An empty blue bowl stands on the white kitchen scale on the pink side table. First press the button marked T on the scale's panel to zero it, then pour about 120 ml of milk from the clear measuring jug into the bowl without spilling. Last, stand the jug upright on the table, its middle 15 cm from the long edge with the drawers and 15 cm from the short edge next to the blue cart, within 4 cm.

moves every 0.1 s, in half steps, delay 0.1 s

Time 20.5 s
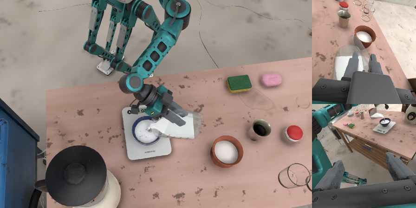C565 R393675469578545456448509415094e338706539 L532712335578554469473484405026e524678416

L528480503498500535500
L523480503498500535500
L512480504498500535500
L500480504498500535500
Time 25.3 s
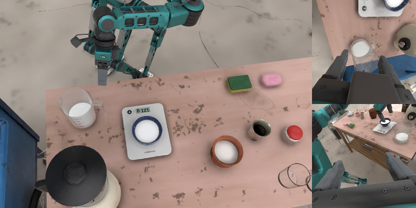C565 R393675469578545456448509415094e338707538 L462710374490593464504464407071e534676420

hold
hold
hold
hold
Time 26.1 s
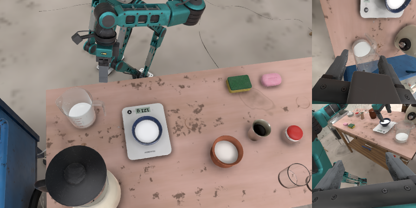C565 R393675469578545456448509415094e338707538 L463710375490593465504465406071e535676421

hold
hold
hold
hold
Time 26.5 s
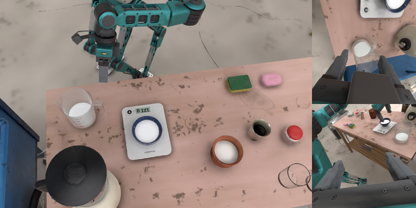C565 R393675469578545456448509415094e338707538 L463710375490593465504465406071e535676421

hold
hold
hold
hold
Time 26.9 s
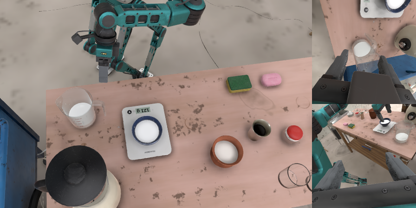C565 R393675469578545456448509415094e338707538 L463710375490593465504465406071e535676421

done
